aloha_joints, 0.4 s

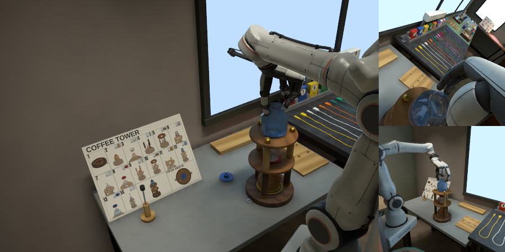R joints 21 -17 107 -67 100 51, 383 -258 389, 0 0 -100, -17 -98 0, 67, tips 21 22 177, 33 110 178, 9 111 178, -14 58 91, -31 56 83. Torso joints 396. Base. Camera -84 663 935, 59 -62 -52, -75 -66 -7
[0.363, -0.289, 1.874, -1.173, 1.741, 0.892, 0.49, 0.021, 0.022, 0.177, 0.033, 0.110, 0.178, 0.009, 0.111, 0.178, -0.014, 0.058, 0.091, -0.031, 0.056, 0.083, 0.396, 0.000, 0.000, 0.000]

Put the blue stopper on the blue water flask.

[0.363, -0.289, 1.856, -1.181, 1.761, 0.872, 0.49, 0.021, 0.022, 0.177, 0.033, 0.111, 0.178, 0.009, 0.110, 0.178, -0.014, 0.058, 0.093, -0.030, 0.056, 0.084, 0.396, 0.000, 0.000, 0.000]
